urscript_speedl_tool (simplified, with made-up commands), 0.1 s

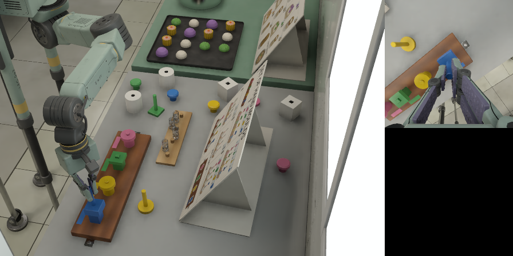R -282 944 769, 7 99 -9, -77 0 -64, 9. Base. Camera 1081, -2 69 72, 100 2 0

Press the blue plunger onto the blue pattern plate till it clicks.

speedl(in_tool([0.021, 0.006, 0.005, 0.00, -0.27, -0.07]), a=5)
rq_move(254)
set_base([0.000, 0.000, 0.00])
